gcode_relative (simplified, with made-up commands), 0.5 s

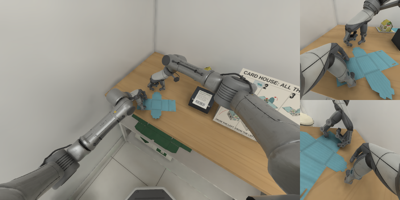R 733 -56 816, 0 -2 -100, 9 100 -2, 17, tips 16 27 122, 17 74 124, 7 47 80, -10 43 72. L 632 12 807, -7 -54 -84, -99 10 1, 29, tips 15 -20 122, 16 -82 123, 7 -47 80, -11 -44 72. Base. Head -1 51. Camera 128 -1 1468, 62 -1 -78, -2 -100 0

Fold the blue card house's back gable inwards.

T1 G91 G1 X-99.1 Y8.5 Z18.7 A0.2 B3.4 C0.5 S17.2
T2 G91 G1 X0.0 Y0.0 Z0.0 A0.0 B0.0 C0.0 S38.1
T2 M100 (thumb) 0.0 1.0 0.0
